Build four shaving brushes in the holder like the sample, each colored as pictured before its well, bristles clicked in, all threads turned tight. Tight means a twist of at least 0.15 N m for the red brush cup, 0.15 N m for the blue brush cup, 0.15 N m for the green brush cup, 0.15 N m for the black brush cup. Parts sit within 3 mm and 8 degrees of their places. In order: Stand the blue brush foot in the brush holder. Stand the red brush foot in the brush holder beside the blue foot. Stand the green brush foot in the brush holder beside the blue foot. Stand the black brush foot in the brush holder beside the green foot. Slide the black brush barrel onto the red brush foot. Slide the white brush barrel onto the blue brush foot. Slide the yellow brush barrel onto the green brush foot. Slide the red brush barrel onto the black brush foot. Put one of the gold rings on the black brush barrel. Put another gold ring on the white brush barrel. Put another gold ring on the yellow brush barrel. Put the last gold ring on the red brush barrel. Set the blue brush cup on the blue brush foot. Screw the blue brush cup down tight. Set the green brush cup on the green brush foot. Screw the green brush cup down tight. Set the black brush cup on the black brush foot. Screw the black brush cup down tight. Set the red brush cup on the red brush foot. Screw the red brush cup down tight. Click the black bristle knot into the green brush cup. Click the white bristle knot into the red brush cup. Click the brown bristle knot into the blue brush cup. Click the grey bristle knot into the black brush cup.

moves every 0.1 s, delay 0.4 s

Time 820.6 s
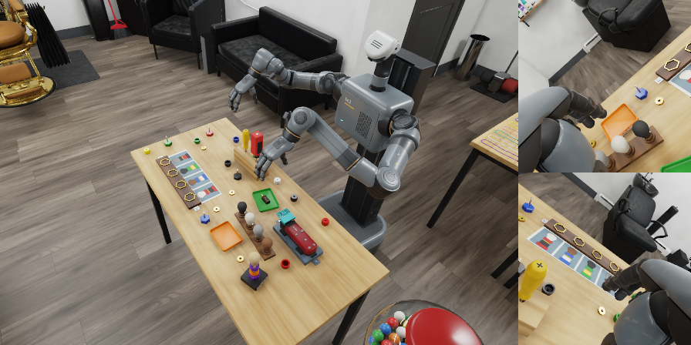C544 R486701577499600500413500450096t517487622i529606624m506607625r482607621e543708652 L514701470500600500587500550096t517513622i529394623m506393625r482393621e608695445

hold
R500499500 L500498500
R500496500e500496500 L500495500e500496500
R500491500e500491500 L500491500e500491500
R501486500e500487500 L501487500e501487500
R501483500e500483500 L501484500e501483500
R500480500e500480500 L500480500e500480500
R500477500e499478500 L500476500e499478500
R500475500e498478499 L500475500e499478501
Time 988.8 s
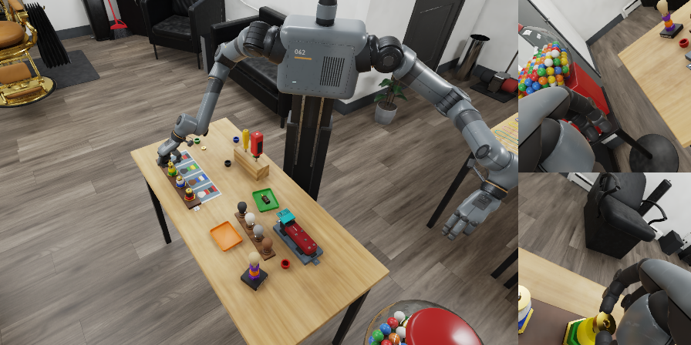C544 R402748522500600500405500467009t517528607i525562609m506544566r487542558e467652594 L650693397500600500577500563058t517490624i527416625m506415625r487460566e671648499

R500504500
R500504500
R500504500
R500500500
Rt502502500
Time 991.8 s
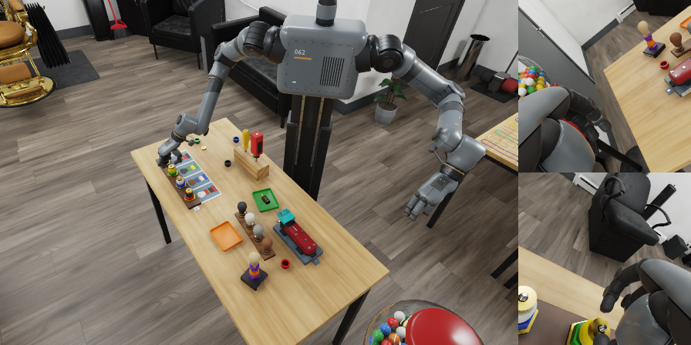C544 R403747521500600500407500464013t518525608i526565609m506544566r487542558e467651595 L627692414500600500578500563058t517490624i527416625m506415625r487460566e673650512

R539499473499476499500m500500503
R531499478499481499500
R522499485500487499500
R512499492500493500500r500500501
R504500497
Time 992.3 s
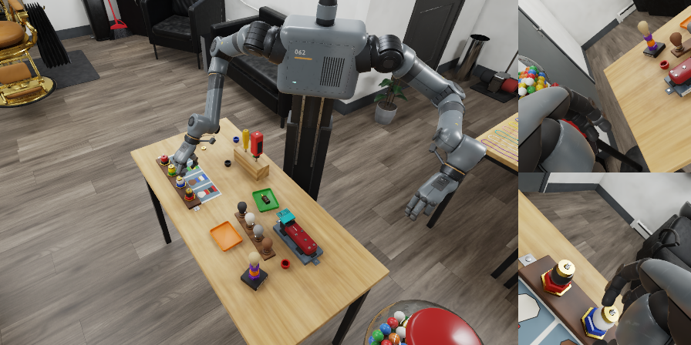C544 R426743505500600501435500424023t517519608i526573609m506544573r487540565e463645596 L627692414500600500578500563058t517490624i527416625m506415625r487460566e673650512

hold
hold
hold
B501500494
B502500484
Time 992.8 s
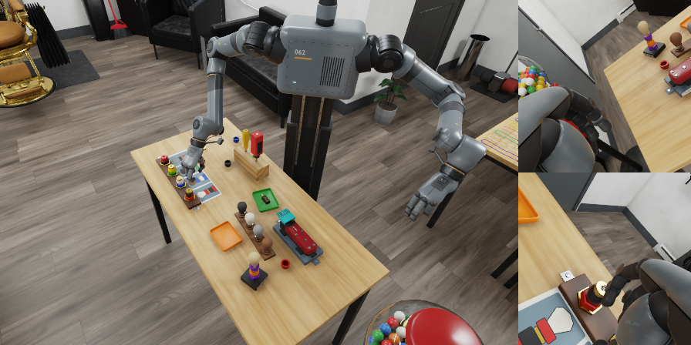C544 R435743500500600500448500414023t517519608i526573609m506544575r487540567e459644594 L627692414500600500578500563058t517490624i527416625m506415625r487460566e673650512

B504500470
R499500501 L498500499 B506500457
B507500446
B508499436
L499500500 B510499429
R500500501 B511499424
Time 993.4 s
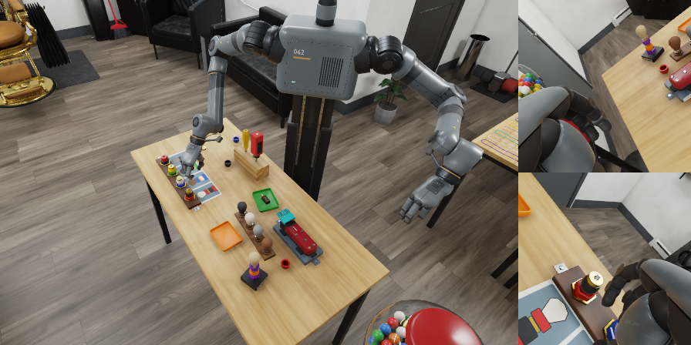C544 R432743505500600500444500417023t517519608i526573609m506544575r487540567e461644597 L620692410500600500581500559058t517490624i527416625m506415625r487460566e672650507

L499500499 B512499419
B512499415
B512499414
B512499416
B511499420
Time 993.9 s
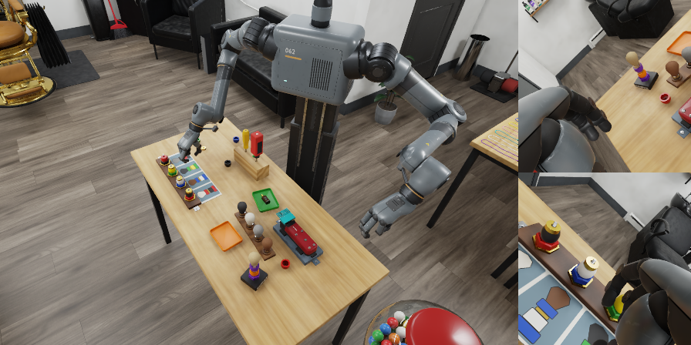C544 R425743528500600500428500431023t517519608i526573609m506544575r487540567e473644613 L589692396500600500591500541058t517490624i527416625m506415625r487460566e659650479

R500500501 B511499426
B510499433
R500500500 L501500500 B509499442
R500500499 L501500500 B507500451
B506500464
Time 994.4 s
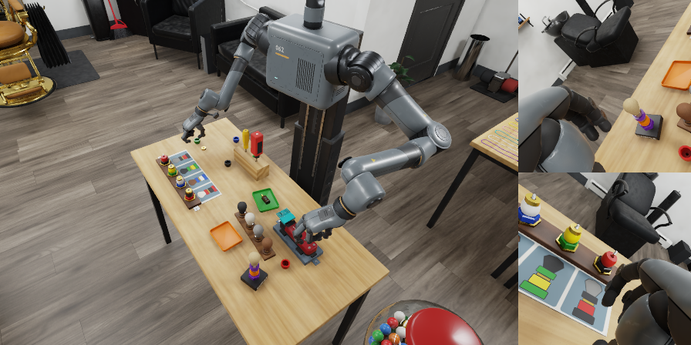C544 R424743566500600500410500457023t517519608i526573609m506544575r487540567e494644629 L537692388500600500600500510058t517490624i527416625m506415625r487460566e633650447

B504500476
R500500499 L502500500 B502500489
L503500499
R500499499
hold
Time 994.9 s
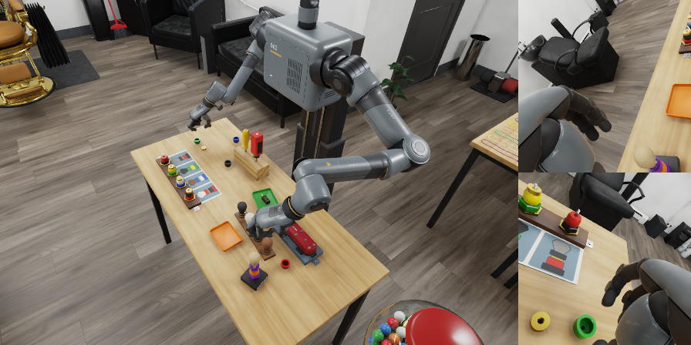C544 R428743585500600500404500473023t517519608i526573609m506544575r487540567e510644637 L510692391500600500600500493058t517490624i527416625m506415625r487460566e611650430

hold
hold
hold
hold
R503507491500495500500
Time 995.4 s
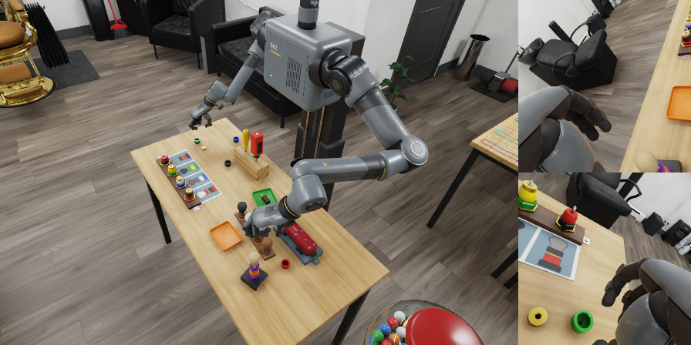C544 R429743587500600500403500475023t517519608i526573609m506544575r487540567e512644637 L507692391500600500600500491058t517490624i527416625m506415625r487460566e608650429

R505516480500488500500
R506524472500483500500
R507528469499480500500
R505527475499483500500
R502523485500487500500
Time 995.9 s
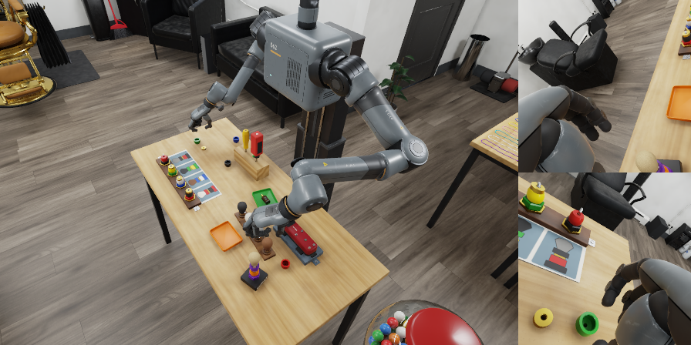C544 R429745584500600500405500470023t517519608i526573609m506544575r487540567e511645637 L507692391500600500600500491058t517490624i527416625m506415625r487460566e609650429

R501513494500493500500
hold
hold
hold
R500500500
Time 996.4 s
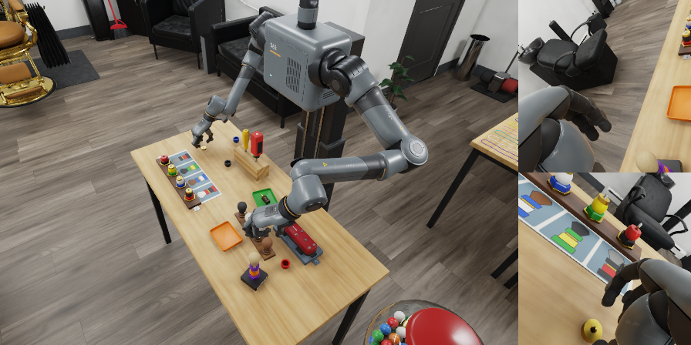C544 R431758572500600501418500443023t517519608i526573609m506544575r487540567e503653632 L507692391500600500600500491058t517490624i527416625m506415625r487460566e609650429

R500503500
R499505501
R499506501
R500505500499500499500
R500505500
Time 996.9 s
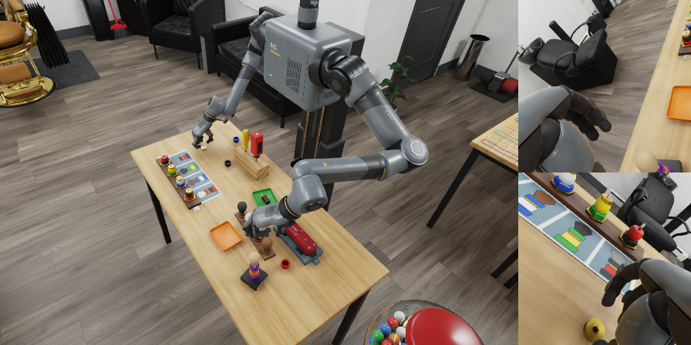C544 R432758572500600500418500443023t517519608i526573609m506544575r487540567e502654632 L507692391500600500600500491058t517490624i527416625m506415625r487460566e608650429

R499505500500500500500
R500504500
R500504500
R500504501
R500505500
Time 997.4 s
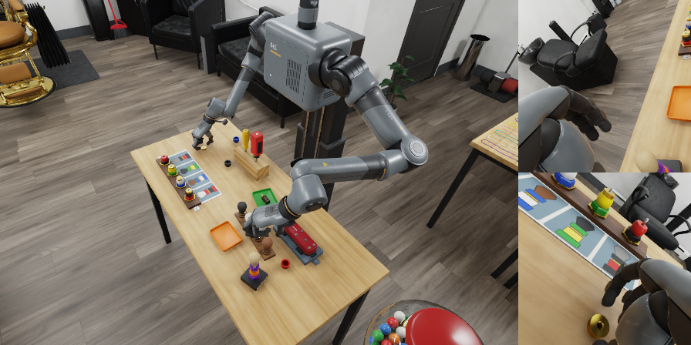C544 R431761572501600499418500443023t517519608i526573609m506544575r487540567e502655631 L507692391500600500600500491058t517490624i527416625m506415625r487460566e608650429

R500505500
R500504500
R500504500
R500500500
hold
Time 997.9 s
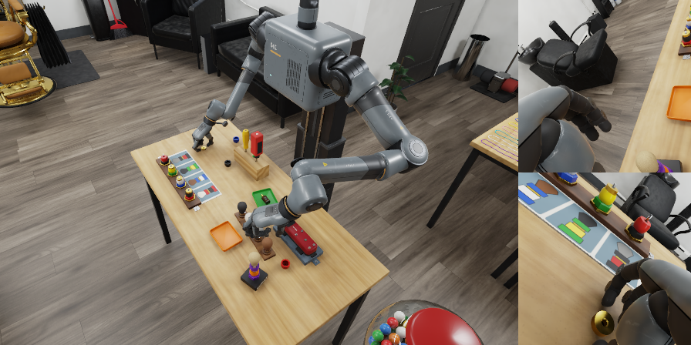C544 R431764572500600500418500443023t517519608i526573609m506544575r487540567e502657629 L507692391500600500600500491058t517490624i527416625m506415625r487460566e608650429

hold
hold
hold
hold
Rt500503500i500497500
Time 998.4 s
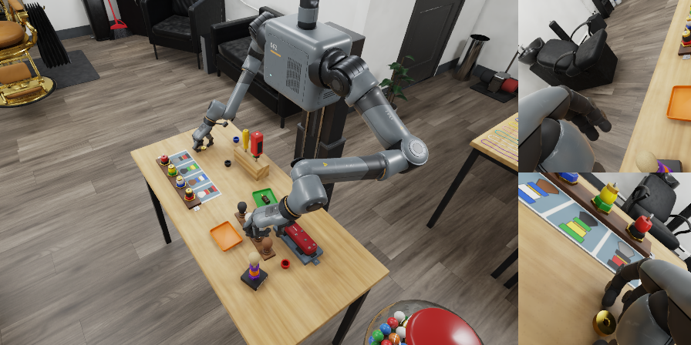C544 R431764572500600500418500443022t517519608i526573609m506544575r487540567e502658629 L507692391500600500600500491058t517490624i527416625m506415625r487460566e608650429

Rt500505500i499495500
hold
Ri499495500
Rt500502500i499495500
Rt500502500
R500501500t500503500i499495500
Rt500503500i499495500
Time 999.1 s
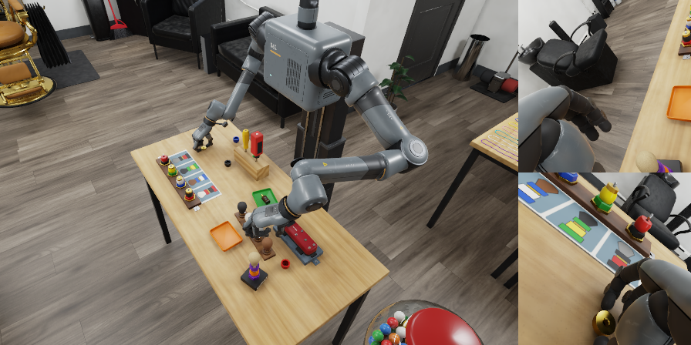C544 R431764572500600500418500443017t517523608i526569609m506544575r487540567e502658629 L507692391500600500600500491058t517490624i527416625m506415625r487460566e608650429

Rt500500499i500499500
Rt501502499i500498499m500500498r500501498
R500502501t501503499i500498498m500500497r500500497
Rt501504499i500497499
Rt500503499i500496499m500500497r500500497
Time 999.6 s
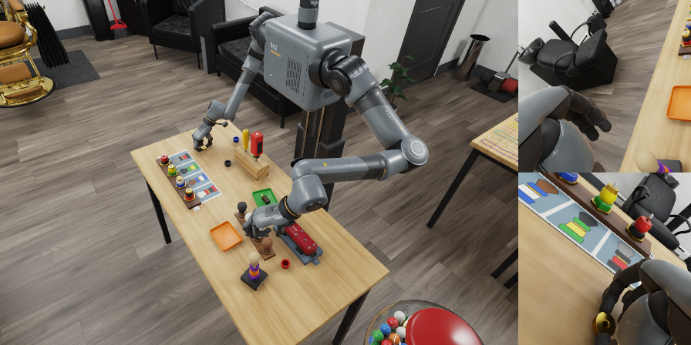C544 R431764572500600500418500443011t517526608i525562609m506544575r487540567e502658629 L507692391500600500600500491058t517490624i527416625m506415625r487460566e608650429

Rm500500497r500500497
Rm500500497r500500497
R499499500500501500500m500500497r500500497
R496490497500503500500
R490480492501507500500m500500497r500501498
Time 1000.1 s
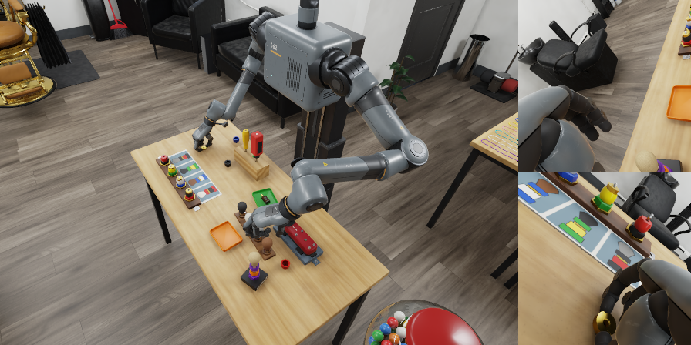C544 R431765572500600500418500443010t517527607i525563609m506544571r487540563e502658629 L507692391500600500600500491058t517490624i527416625m506415625r487460566e608650429

R477477483501513500500
R466478474500519500500t501500500i500497498m500500499r500501500
R460479470500521500500m500500502
R458479469501522500500r500500501
R457479468501522500500t500501500r500500501e477526469
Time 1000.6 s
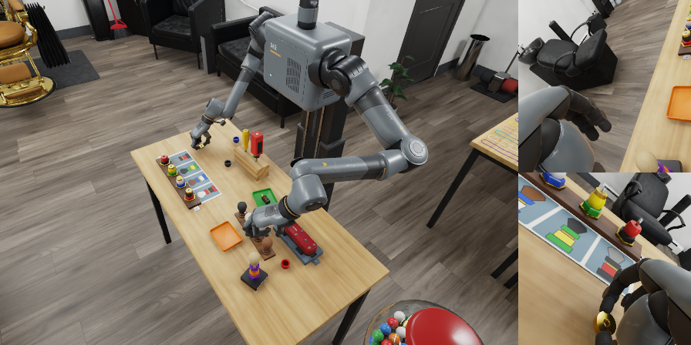C544 R429760571500600500415500447009t517528607i525563609m506544567r487541560e502657630 L507692391500600500600500491058t517490624i527416625m506415625r487460566e608650429

R457480468501522500500t500501499i500496499e474526464
R458482470501522501500t500502499e473524459
R461486472500520501500m500500499
R470494478500516500500t500503499i500495498r500500499
R480501485501511500500m500500498r500501498
